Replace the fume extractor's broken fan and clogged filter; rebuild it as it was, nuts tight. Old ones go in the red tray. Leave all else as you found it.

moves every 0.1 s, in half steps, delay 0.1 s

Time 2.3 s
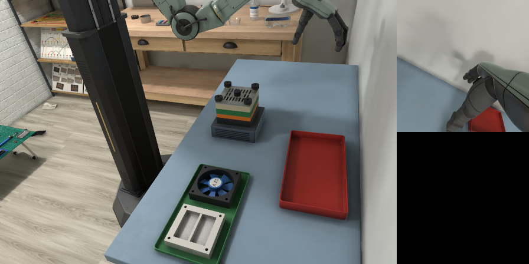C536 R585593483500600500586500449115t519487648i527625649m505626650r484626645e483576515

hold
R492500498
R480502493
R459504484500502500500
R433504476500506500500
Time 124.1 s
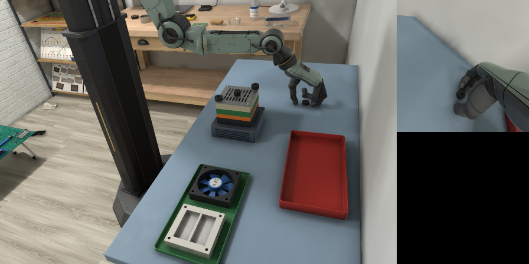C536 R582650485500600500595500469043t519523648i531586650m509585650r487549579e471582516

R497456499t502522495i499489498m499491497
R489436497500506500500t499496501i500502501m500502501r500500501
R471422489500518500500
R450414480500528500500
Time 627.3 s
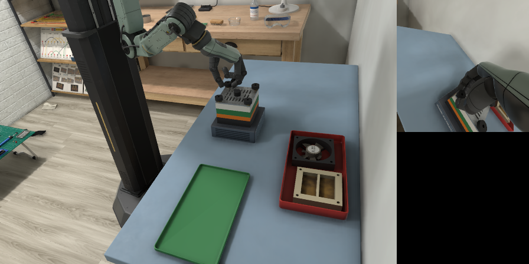C536 R512617476500600499599500510020t520537648i531577650m508576650r487549580e432593530

R500500500501492502500t501516495i499493498m499494497r500500498
R498500501501530502500t503530488i498486495m499487494r500500496
R499500503501558502500t504533486i497484494m499486493
R499498503500572500500t505531488m500486494r500500496
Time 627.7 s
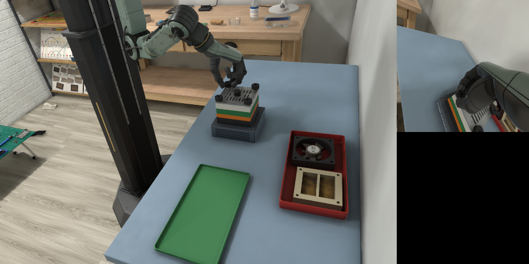C536 R512617476500600500598500519015t518539648i531575649m508573649r487549578e434593527

R501498502499572498500t508529489i497486495r500500497
R503498501497568499500t511527490i498487496m500487495r500500497
R502498499498564501500t512524491i498489497m499487495r500501497
R501498497500562500500t514520493i498493498m499489495r500501497
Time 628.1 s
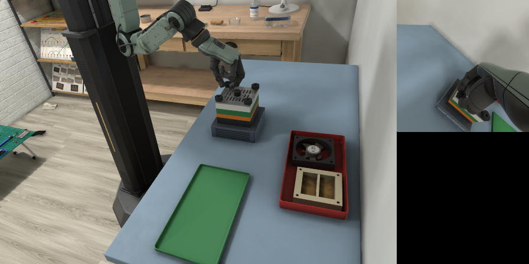C536 R512617476500600500595501467013t512541647i531572648m508574649r487549573e425593536

R501498497500562500500t514517495i498496499m499491497r500501497
R500498496498562501500t515515496i498498499m499492497r500501497
R498500497498562501500t513514496m500491496
R500500496498562501500t512512497i498497499m500492497r500501498
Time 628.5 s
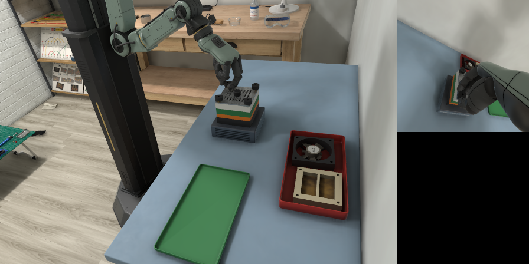C536 R512617477500600501570501429014t515540647i531572649m508575650r487550569e420592536

R500500496498556501500m500490496r500501499
R502500499500546500500t512516495i498493498
R503500501500530500500m500496498
R505500501
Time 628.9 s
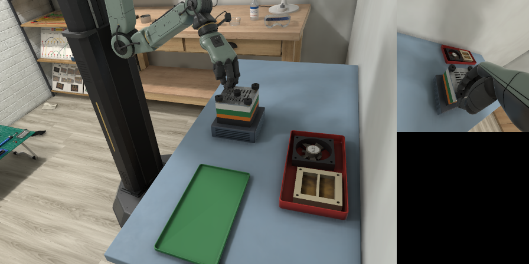C536 R511617476500600500536500407014t516539648i531575649m508570648r487551568e423593532

Rt513516496
hold
R502500499501502502500t510517494i498492497
R502500499501512502500
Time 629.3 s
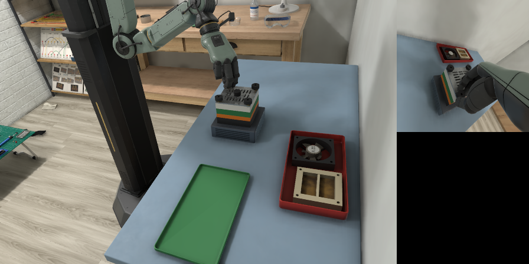C536 R512617476500600500531500405015t521539648i531574649m508572648r487551568e424593532

R502500499500526500500t507516495
R502500499500532500500t507519494i498491497m499494498
R502500499501534502500t507522493i498490497m499492497
R502500499501524502500
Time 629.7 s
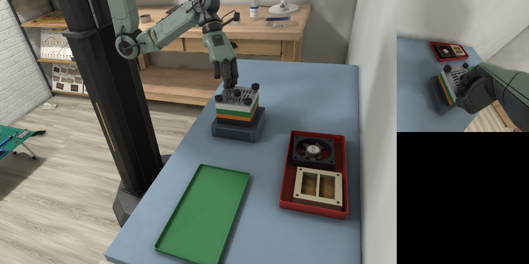C536 R512617476501600500517500401015t520539648i531574649m508572648r487552568e427593530

Rt510522493
Rt511521493i498492497
Rt512519494m500492497
Rt510516495i498494498m500494498
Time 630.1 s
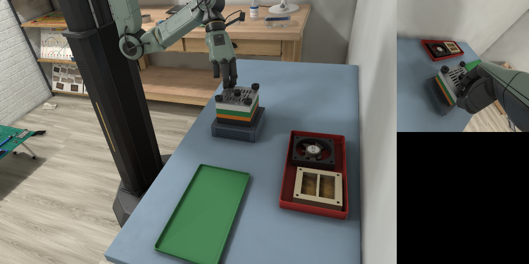C536 R512617477500600500507500400014t518539648i531573649m507573649r487552568e430593529

Rt504507498i499497499m500497499
R499498498t499500500i500501500m500500499
Rt500499500m500501500
R499498498i500501500
R500498500t501500500m500501500
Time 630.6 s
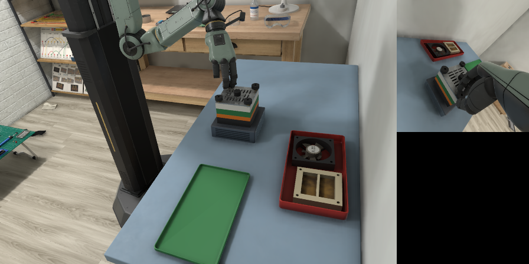C536 R512617476500600500506500400019t517536648i531575649m507574649r487552568e430593529

R500496500t501499500i500502500m500503500
R500490500t502494499i500506500m500506500r500499502
R500482500t502490500i500509501m500509501r500499506
R500470500500498500500t502493500m501507501r500497508
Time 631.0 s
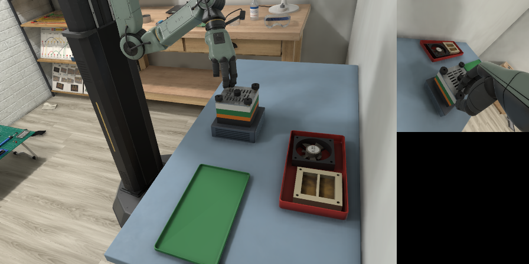C536 R512615476500600500506500400027t518533648i531579649m507579649r487551569e431593529

R502462499500492500500r500498508
R509472495501480502500r500499506
R515486494501466502500m500501500
R520496491500450500500
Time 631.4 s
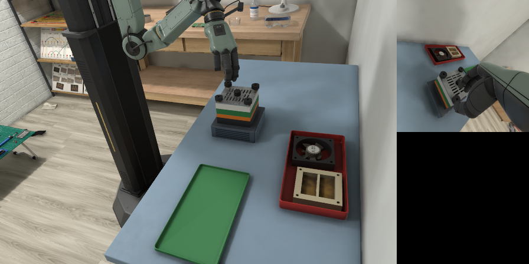C536 R513609476499600500517501401038t520527648i531584650m508584650r487548579e433593528

R524498486500438500500
R526500485501434497500
R526500485501434497500
R527500487499432498500
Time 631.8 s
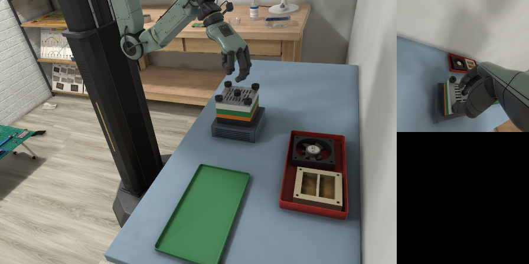C536 R519608473499600501559501420038t520527648i531584650m508585650r487549579e432593529

R529500486499432498500
R528500484501432497500
R528500484501432497500
R528500484502432499500
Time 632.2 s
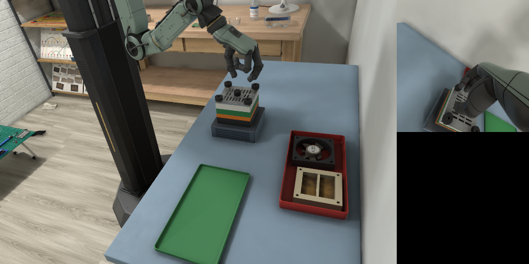C536 R525608470499600500592500460038t520527648i531584650m508585650r487549579e437593525

R528500484500434500500
R526500485500438500500
R524500489502442499500
R517498490502456499500
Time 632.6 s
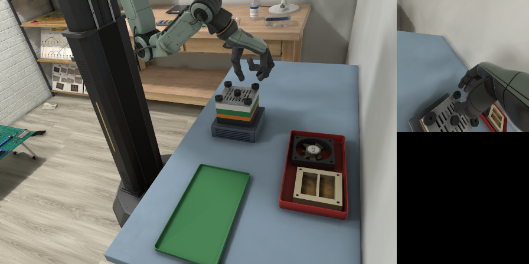C536 R531608466499600499600501508038t520527648i531584650m508585650r487549579e447592515

R512498493500470500500
R505500497500484500500
hold
hold
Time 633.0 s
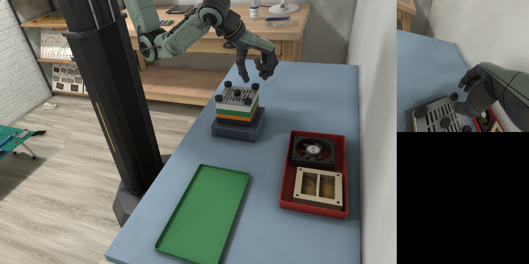C536 R533608465500600499596500528038t520527648i531584650m508585650r487549579e452589508

hold
hold
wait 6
R501520506
R503538510503498501500
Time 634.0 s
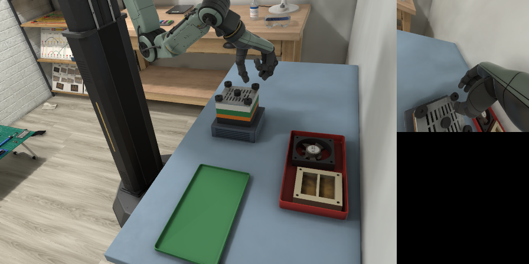C536 R533609465500600499596500528038t520527648i531584650m508585650r487549579e452589508

R502536508
R502524503
R500516500
R500510500i500497499m500499500
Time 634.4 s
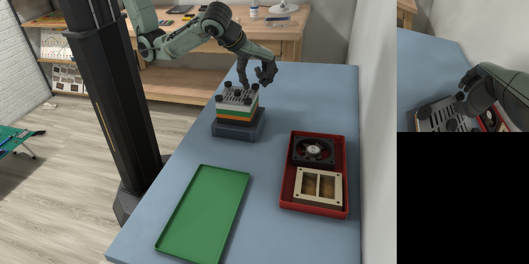C536 R534616467499600501596500529038t520527648i531584650m508585650r487549579e451590510

Rt500504500i500494499m500495500
Rt500508500i500491500m500492500
R500500500t500510500i500494500m500490500
Rt500508500m500495500
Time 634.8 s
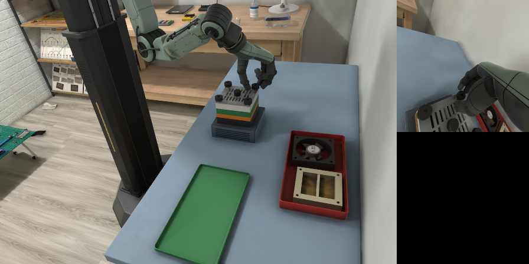C536 R534617467500600501596500529026t520533648i531577650m508578650r487549579e450590510

Rt500502500i500497500m500497500
Rt500502499i499498500m500497499
Rt501512496i499494498m500492497r500500497
R500500500500504500500t501517495i498493497m500491496
R500500500500522500500t501518494i499492497m499490496r500500496
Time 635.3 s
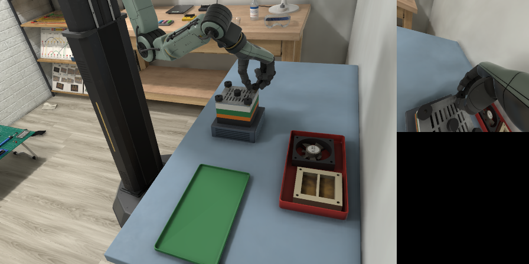C536 R534617467500600501596500529017t520537648i531574649m508574650r487549578e450590510

R500500500500544500500t502520493i499491497m499489495r500500497
R500498500497560499500m499490496r500500497
R501498502497570499500t504519494m500490496r500500497
R501498502500570500500i498492498r500501497
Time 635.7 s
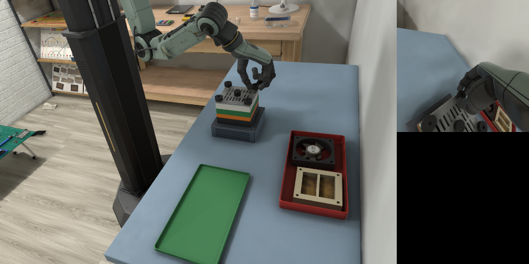C536 R533617467500600501600500500014t517539647i531572649m508573649r487549574e446592516

R500500500500568500500
R500500500497568499500t508521494m499488495r500501497
R500498500497566499500
R499500498500566500500t510519494r500501497
